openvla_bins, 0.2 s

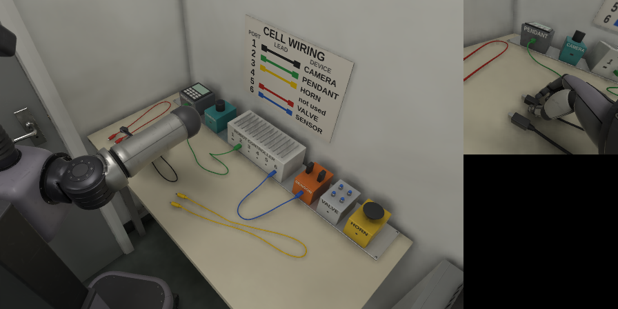R -306 -33 1261, -30 27 92, 82 -42 39, 8, tips 12 25 105, 13 54 106, 6 36 62, -8 34 55. Base. Camera 905, -1 -69 -72

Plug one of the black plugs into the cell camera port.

128 129 129 128 128 128 26 128 128 128 128 128 128 128 128 128 128 128 128 128 128 128
